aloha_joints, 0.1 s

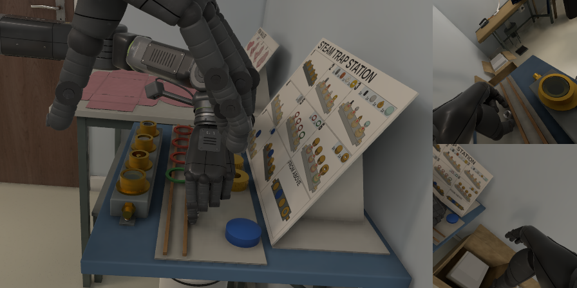R joints 106 60 -55 99 -101 104 -146, 473 -340 282, 0 0 -100, 100 0 0, 96, tips 15 -12 123, 21 106 124, 4 106 125, -13 107 122, -28 104 102. L joints 92 9 -87 59 116 -67 -54, 548 -62 19, 0 0 -100, 12 99 0, 14, tips 15 -26 124, 15 -68 125, 6 -43 74, -10 -40 66, -22 -39 59. Torso joints 245. Base. Camera 478 -603 386, 15 90 -41, 99 -12 11
[1.614, 0.165, -1.516, 1.021, 2.022, -1.172, -0.940, 0.15, 0.015, -0.026, 0.124, 0.015, -0.068, 0.125, 0.006, -0.043, 0.074, -0.010, -0.040, 0.066, -0.022, -0.039, 0.059, 1.854, 1.051, -0.953, 1.730, -1.755, 1.822, -2.555, 1.00, 0.015, -0.012, 0.123, 0.021, 0.106, 0.124, 0.004, 0.106, 0.125, -0.013, 0.107, 0.122, -0.028, 0.104, 0.102, 0.245, 0.000, 0.000, 0.000]

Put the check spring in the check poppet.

[1.616, 0.171, -1.520, 1.033, 2.013, -1.156, -0.909, 0.09, 0.015, -0.030, 0.124, 0.015, -0.064, 0.125, 0.006, -0.043, 0.074, -0.010, -0.041, 0.065, -0.021, -0.039, 0.059, 1.854, 1.050, -0.953, 1.729, -1.755, 1.822, -2.555, 1.00, 0.015, -0.012, 0.123, 0.021, 0.106, 0.124, 0.004, 0.106, 0.125, -0.013, 0.107, 0.122, -0.028, 0.104, 0.102, 0.245, 0.000, 0.000, 0.000]
